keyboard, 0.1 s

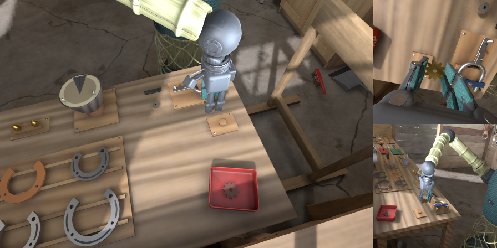R 54 506 347, 0 100 -1, -19 1 98, 41. Base. Camera 1452, -4 88 47, 100 4 0

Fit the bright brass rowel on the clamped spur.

> a22 r1 w17 q1 x10
